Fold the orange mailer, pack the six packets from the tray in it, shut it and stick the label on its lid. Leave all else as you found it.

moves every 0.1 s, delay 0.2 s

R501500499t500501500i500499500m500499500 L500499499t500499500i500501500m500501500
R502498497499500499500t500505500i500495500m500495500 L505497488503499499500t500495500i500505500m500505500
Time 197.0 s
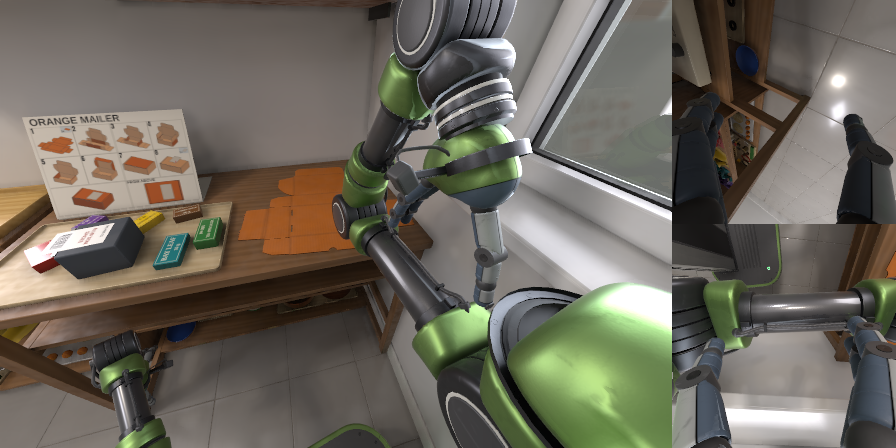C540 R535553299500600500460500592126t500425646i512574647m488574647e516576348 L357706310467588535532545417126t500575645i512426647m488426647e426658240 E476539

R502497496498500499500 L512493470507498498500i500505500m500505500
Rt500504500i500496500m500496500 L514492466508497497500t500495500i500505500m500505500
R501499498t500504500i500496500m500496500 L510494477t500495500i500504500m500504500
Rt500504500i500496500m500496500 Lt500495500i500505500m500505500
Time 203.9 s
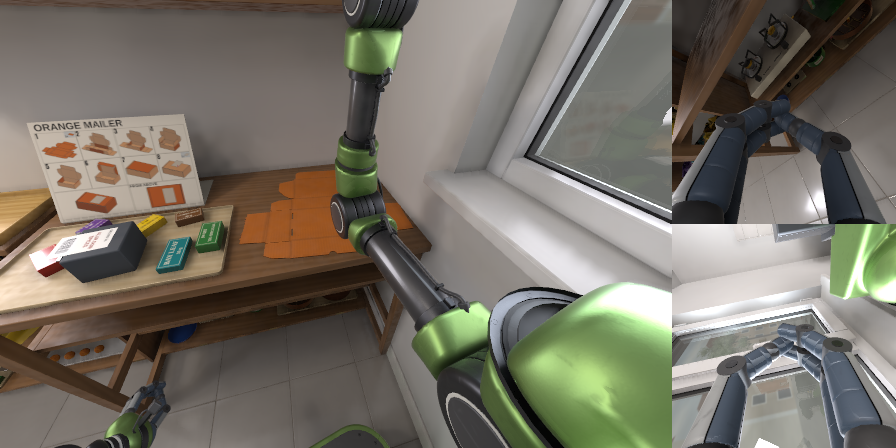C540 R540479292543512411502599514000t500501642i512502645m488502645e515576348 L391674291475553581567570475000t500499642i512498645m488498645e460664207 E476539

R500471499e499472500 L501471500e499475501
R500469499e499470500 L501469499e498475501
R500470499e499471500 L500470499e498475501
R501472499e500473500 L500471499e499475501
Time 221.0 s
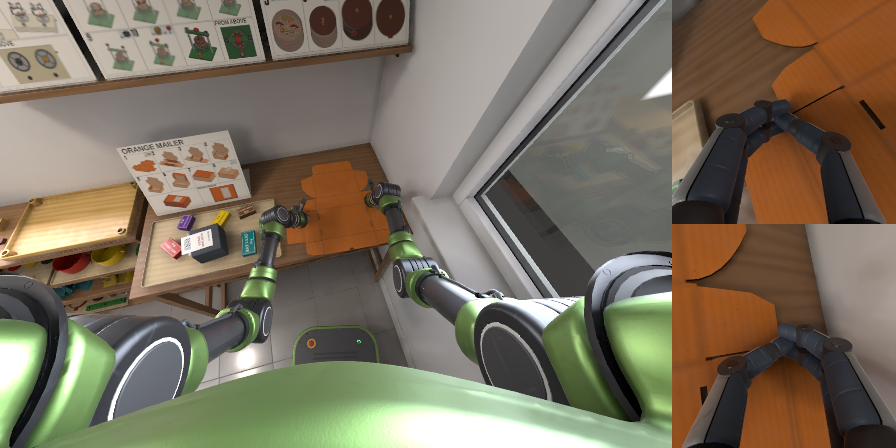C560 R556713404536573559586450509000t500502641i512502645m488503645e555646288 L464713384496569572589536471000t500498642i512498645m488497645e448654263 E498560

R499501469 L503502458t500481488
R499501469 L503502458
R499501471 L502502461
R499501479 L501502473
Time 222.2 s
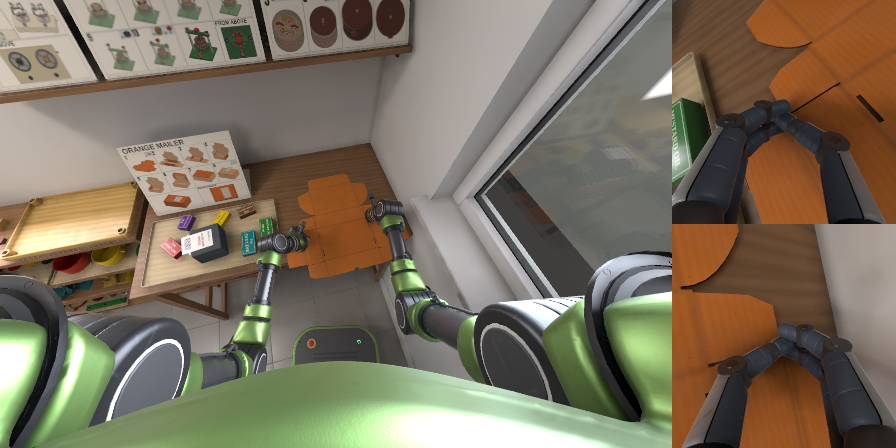C560 R555713387536573558586450509000t500502641i512502645m488503644e556653270 L465712360495569572589536471000t500498642i512498645m488497645e447657240 E498560

R501522499t500514492i500486493m500485494 L500523498
Rt500510495i500489495m500487496
Rt500506497i500492497m500489498 Lt500484489
Rt500502499i500495498m500492499
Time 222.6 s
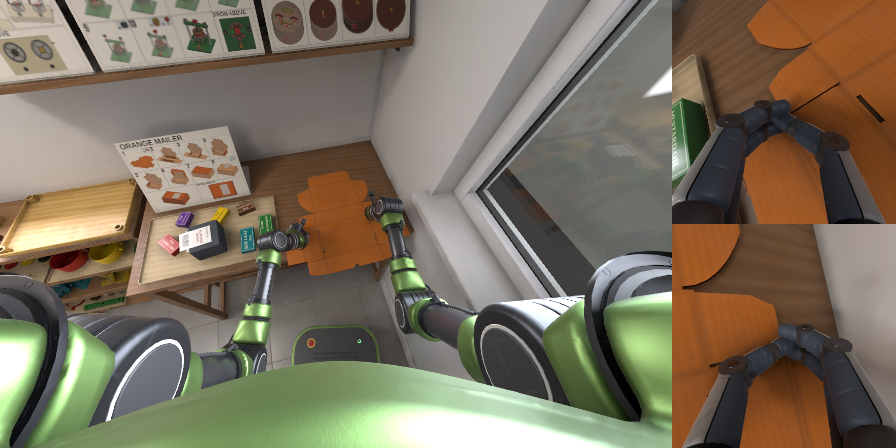C560 R554709390537571560586449508000t500503641i512502645m488505644e556653273 L465708363495567574588538472000t500497641i512498645m488496643e447657243 E498560

R503521499t500499501i500498499m500495501
Rt500497501i500499499m500496501
R503515499t500498501 L500519498
R503495501 L499505499
R501476499497499502500 L498489501496501499500
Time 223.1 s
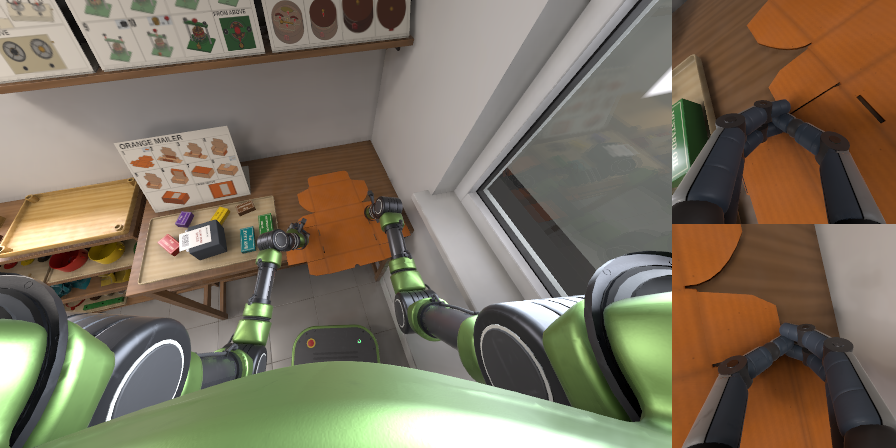C560 R554709389537571560586449508000t500501642i512504646m488507644e556653274 L465708363495567574588538472000t500497641i512498644m488496643e447657243 E498560

R494469486495496504500 L497476503498502499500
R484470469493491506500i500498499m500497499 L495467506501506499500
R476483451490488508500t500501500i500497499m500496499 L489473508504515498500
R473491444489486509500t500502499i500496498m500496498 L484484513506525497500
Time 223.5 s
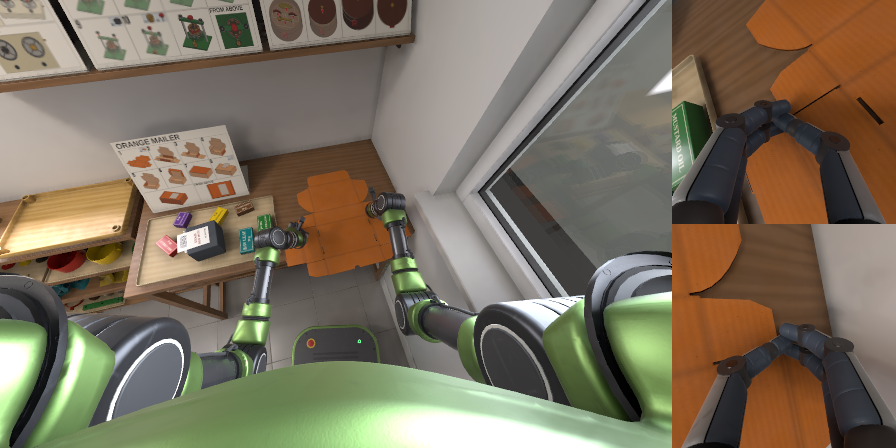C561 R553702385534574557587451511000t500500643i512504646m488505646e555653268 L464704360496569572588536470000t500497641i512498644m488498644e447656238 E498560

R471498443488485510500t500503499i500496498m500495498 L481494519507530496500
R470500444487484510500t500504498i500495498m500494498 L481498522507532496500
R470501444486484510500t500505498m500494498 L480500523507533497500
R470500443486484510500t500505497i500494497m500493497 L481499523507533497500
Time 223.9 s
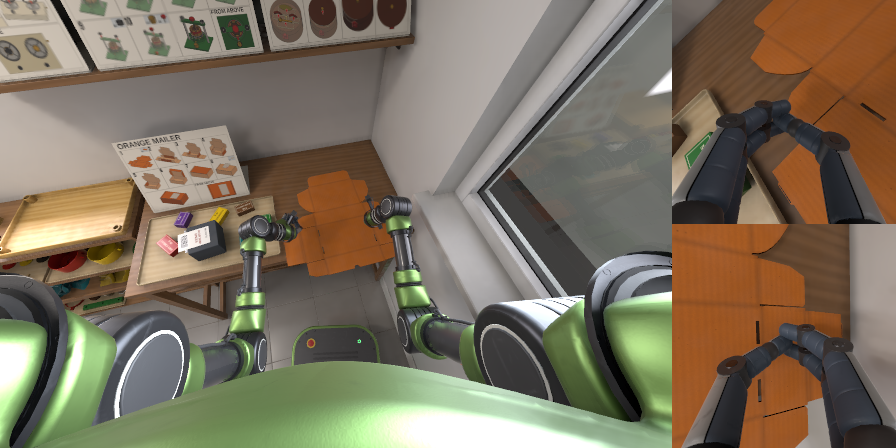C560 R544698368517584552588463531000t500500643i512504645m488504646e556655259 L460697366517565574579536450000t500497641i512498644m488498644e446656248 E498560

R470500442486484510500 L481498522507533497500
R470500441487484510500t500505497i500493497 L482498522507532497500
R471500442487484510500t500507497i500492497m500491496 L482498523507532497500
R473500447487485509500t500508496i500492496 L484498521506530498500
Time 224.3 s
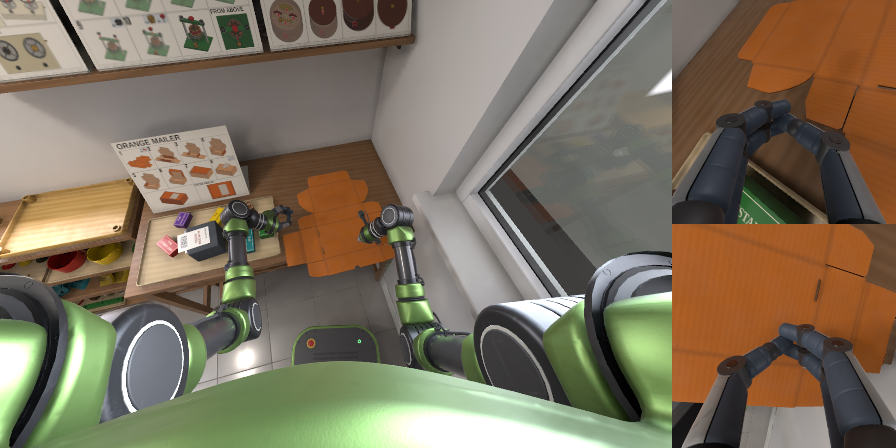C561 R533699347497592538583481553000t500501642i512503645m488504646e557656249 L454697374549557566554539426000t500497641i512498644m488498644e440652267 E498560

R482500465491490506500t500509495i500491495m500490495 L490498514504520499500
R492500483t500507496i500493496m500492496
R498500494t500508496i500492496m500491496
Rt500510494i500490495m500489494 L501499498
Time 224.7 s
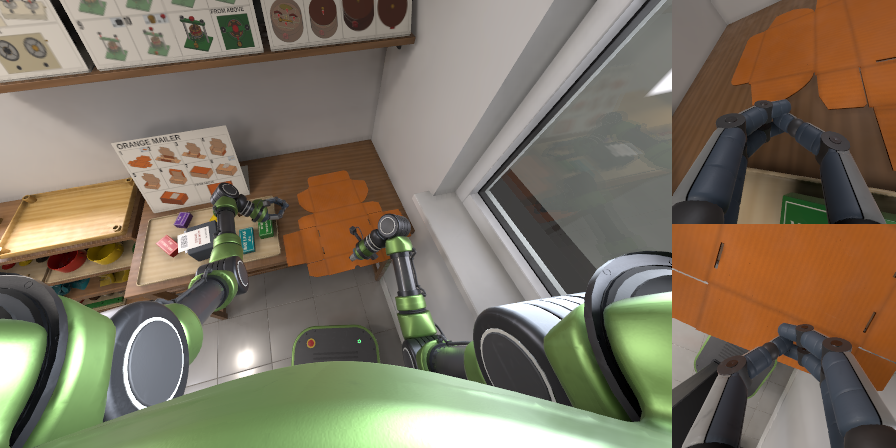C561 R523699329482595523573498568000t500501642i512502645m488503646e558656242 L449696381572550548527544414000t500497641i512498644m488498644e431641290 E498560

Rt500511494 L501499498500500500500
Ri500489495m500488494
Rt500513493i500488494m500487494
hold
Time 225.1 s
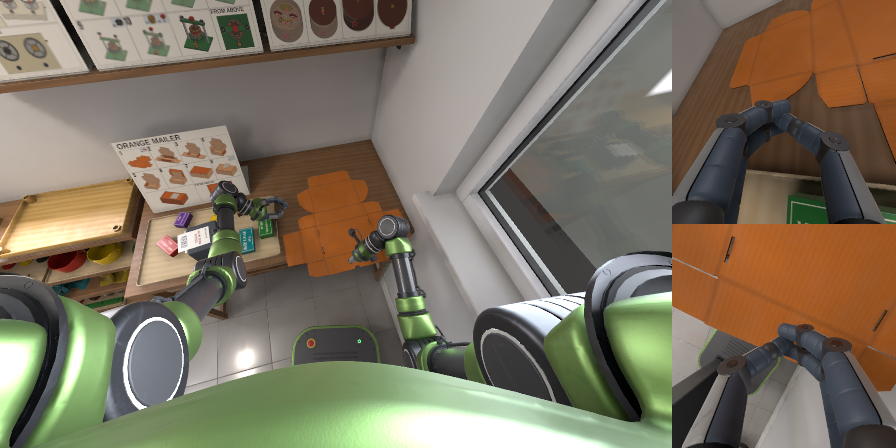C560 R522698327481596522573499569000t500501642i512502645m488503645e558656242 L449696381573550547525544414000t500497641i512498644m488498644e431640291 E498560

Rt500511493i500489494m500488494
R501500498t500509495i500490495m500490495
Rt500510494m500489495
Rt500512493i500489494m500488494
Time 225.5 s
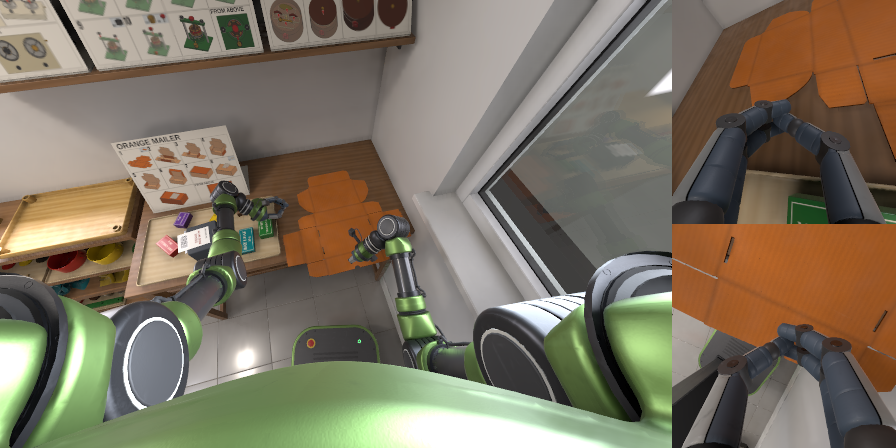C561 R522699327481596522573499569000t500502642i512502645m488503645e558656242 L449697381573550547525544414000t500497641i512498644m488498644e431640291 E498560

Ri500488494
hold
Rt500513492m500487493
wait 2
Ri500487493m500486493
Rt500514492 B503499501
B511498504
Rt500513492m500487493 L501500500 B517497505
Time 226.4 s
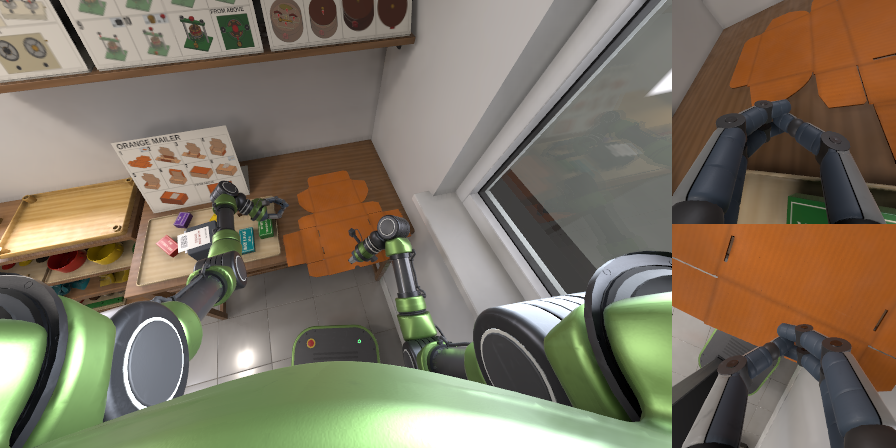C561 R522699327481596522573499569000t500502642i512502645m488502645e558656242 L449697381573550547525544414000t500497641i512498644m488498644e431640291 E498560

Rt500512493i500489494m500488494 B514497504
hold
Ri500488494
hold
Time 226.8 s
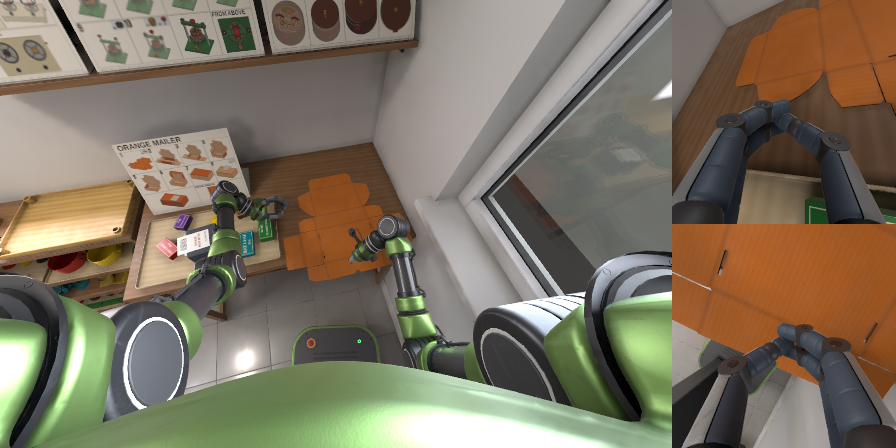C561 R522699327481596522573499569000t500502642i512502645m488502645e558656242 L449697381573550547525544414000t500497641i512498644m488498644e431640291 E498560

R500498495i500489494
hold
hold
hold
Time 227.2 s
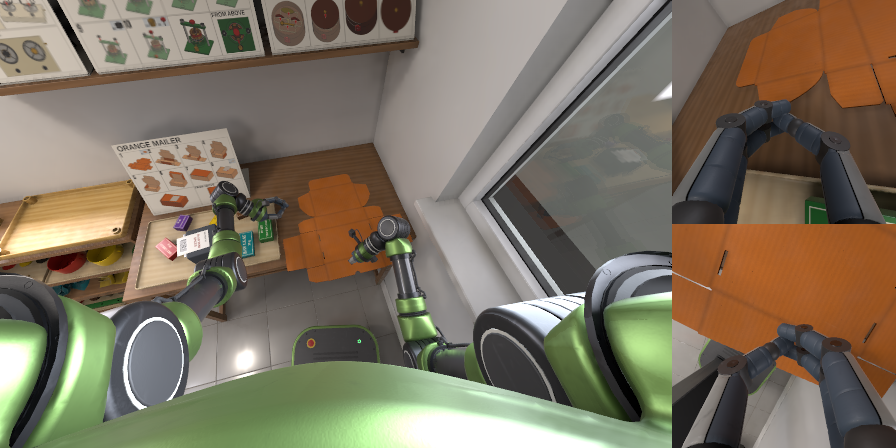C560 R522698327481596522573499569000t500502642i512502645m488502645e558657243 L449696382573550547525544414000t500497641i512498644m488498644e431641292 E498560

hold
hold
hold
hold
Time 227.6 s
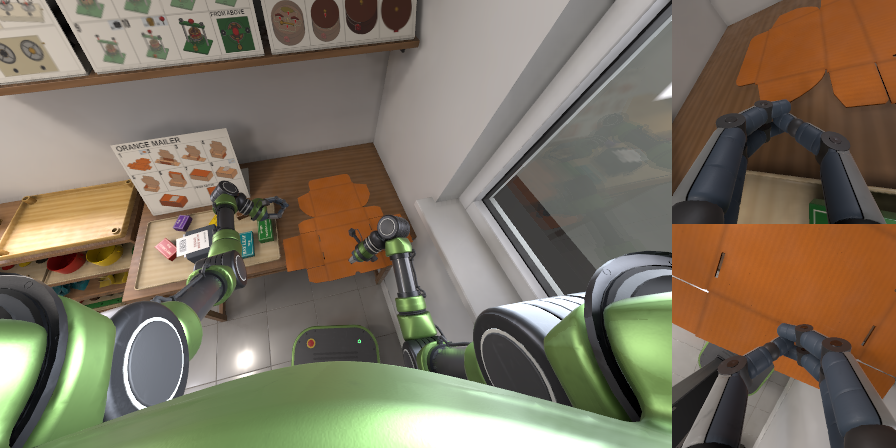C561 R522699327481596522573499569000t500502642i512502645m488502645e558656241 L449697381573550547525544414000t500497641i512498644m488498644e431640290 E498560

hold
hold
hold
hold
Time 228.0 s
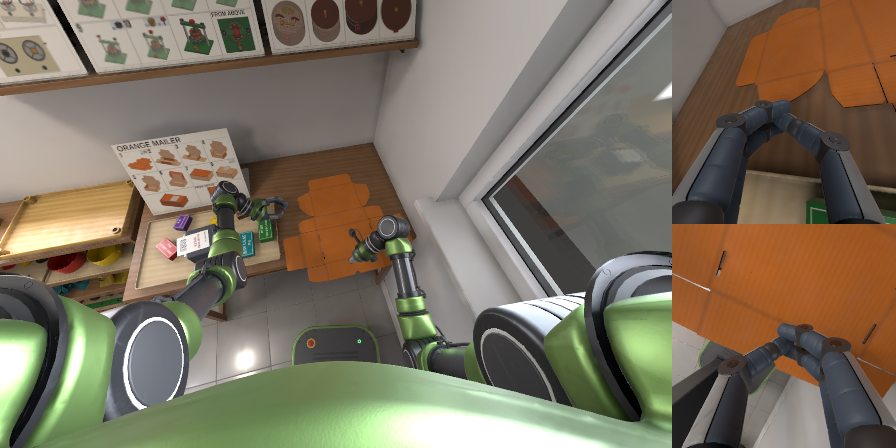C560 R522699327481596522573499569000t500502642i512502645m488502645e558656242 L449697382573550547525544414000t500497641i512498644m488498644e431640291 E498560

hold
hold
hold
hold
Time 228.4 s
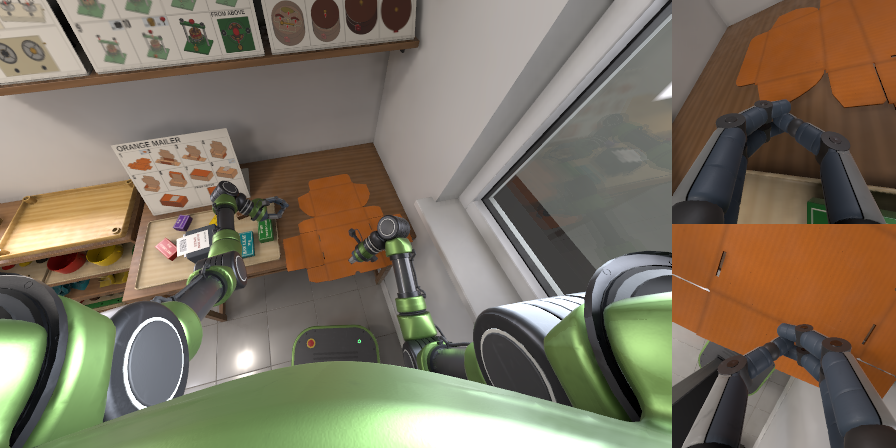C561 R522699327481596522573499569000t500502642i512502645m488502645e558656242 L449697381573550547525544414000t500497641i512498644m488498644e431640291 E498560

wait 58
R504513496500501500500 L503506500502501499500
R508525494 L505512500504502498500
R507529495500501500500 L507517501505502497500
R504524499 L508517501506502497500
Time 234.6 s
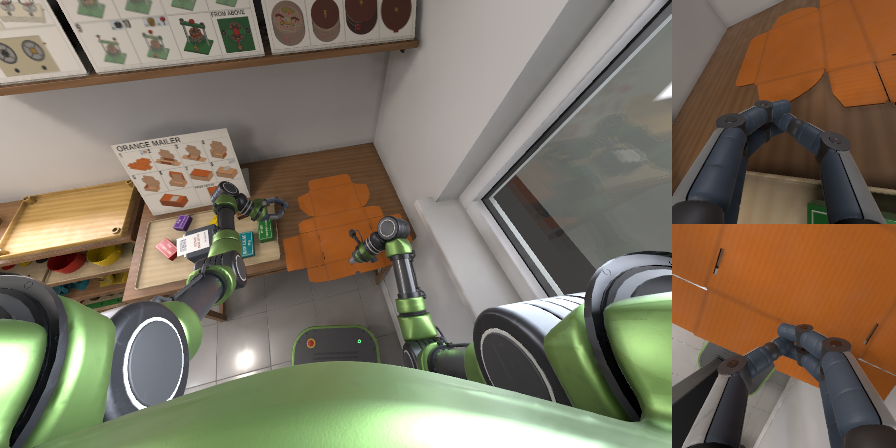C561 R523701327481596522573499568000t500502642i512502645m488502645e558656242 L449698382574549547525545414000t500497641i512498644m488498644e431640291 E498560

R501520501 L508517501506502498500
R500518501i500488494 L507516501506502498500
R500512501 L504512500
R500506500 L502505500
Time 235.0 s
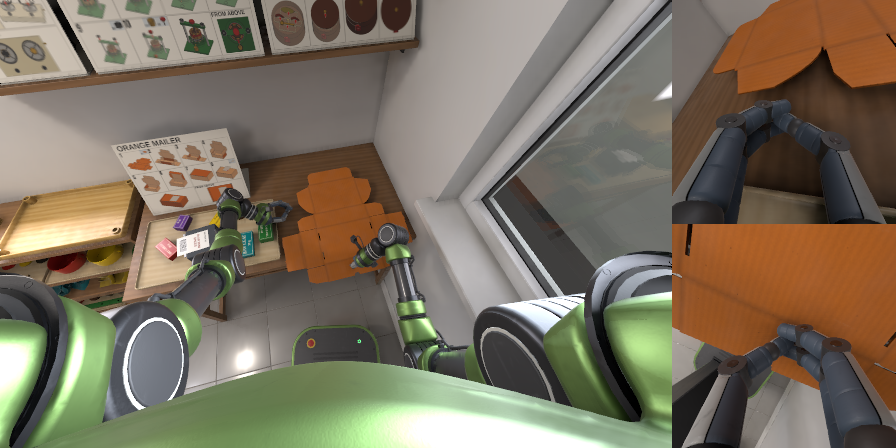C560 R524710326481596522574499568000t500502642i512502645m488502645e558656240 L452704382577543548524550417000t500497641i512498644m488498644e430638294 E498560

Ri500489494
hold
hold
Rt500513492i500488494m500487493
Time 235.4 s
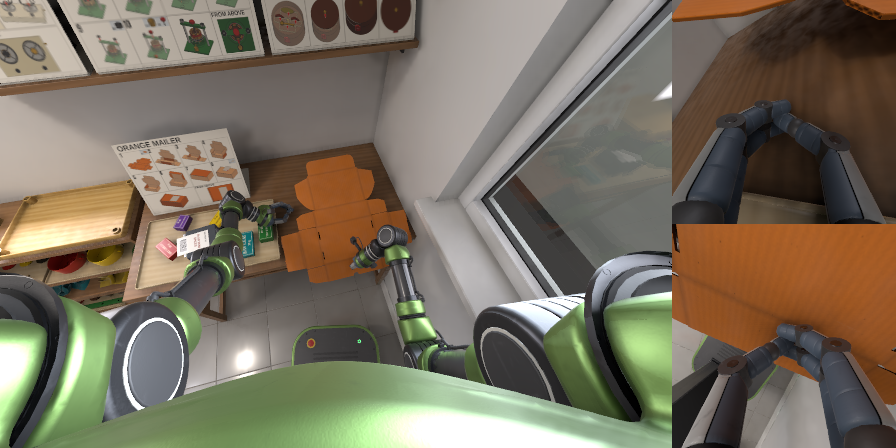C560 R524713327481596522573499568000t500502642i512501645m488502645e558656241 L453706383577542548524552418000t500497641i512498644m488498644e429636297 E498560

L501500499501501499500
hold
L506501499500500499500
L517503499496497500500
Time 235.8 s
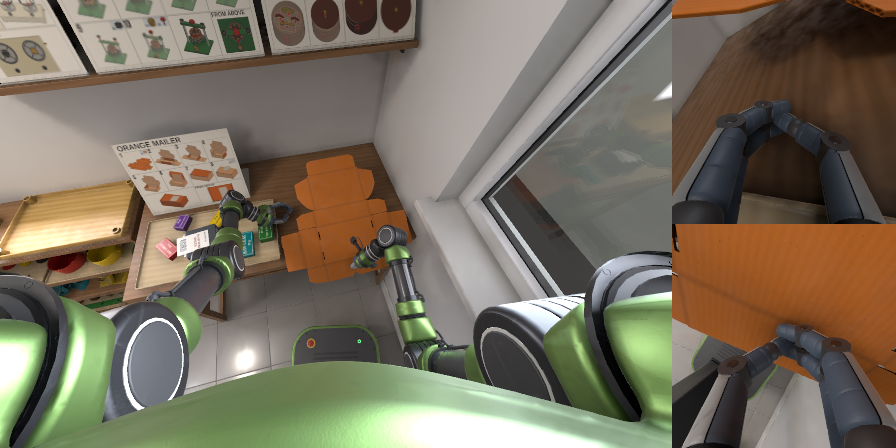C560 R524713327481596522573499568000t500502642i512501644m488502645e558656241 L453706383577542548523551417000t500497641i512498644m488498644e429636297 E498560

L529504500494495500500
L536504502495495500500
L537502506
L538503507
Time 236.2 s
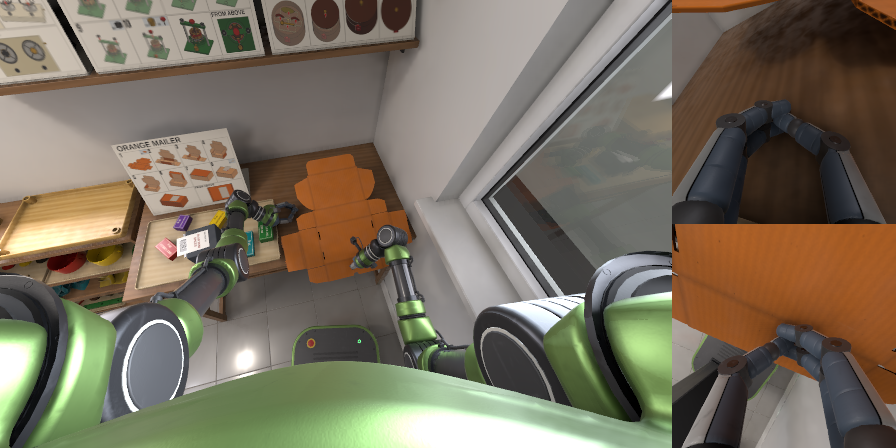C560 R524713327481596522573499568000t500502642i512501644m488502645e558656240 L459707383575545549526547416000t500497641i512498644m488498644e432638296 E498560

R500498500 L533504507
R500493500 L521504504
R500486500 L510504501
R500479502
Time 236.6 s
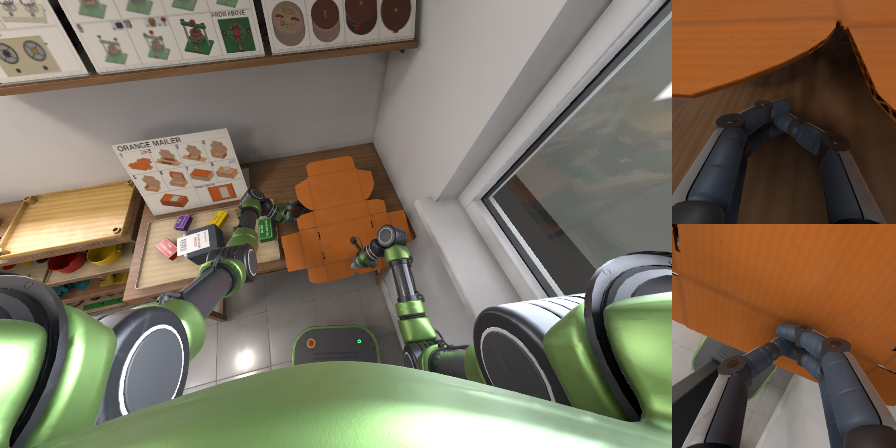C560 R524712327481596522573499568000t500502642i512501645m488502645e558656241 L471707387574545550528547416000t500497641i512498644m488498644e438638297 E498560

R498474505501500500500
R496472510504501501500
R491474517510502503500
R484482526519503505500
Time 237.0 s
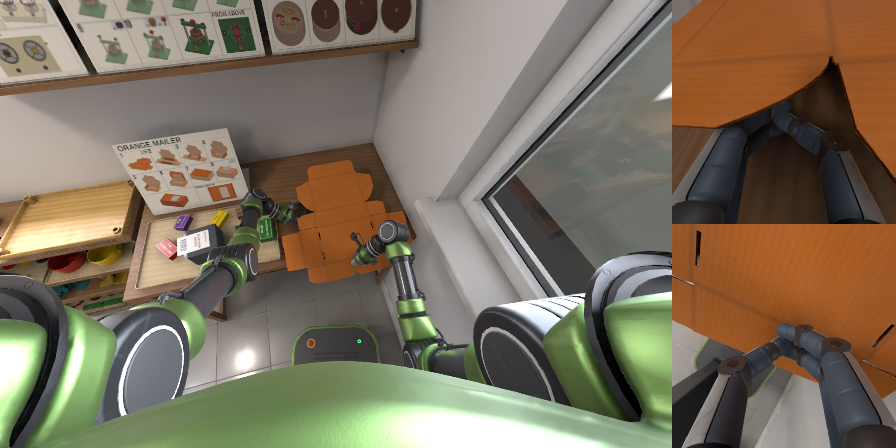C560 R524705328481595523574498568000t500502642i512502645m488502645e558656242 L472707387574545550528547416000t500497641i512498644m488498644e438638297 E498560

R478489533526504507500
R476493536529504508500
R478498535528504507500
R483508527523503506500
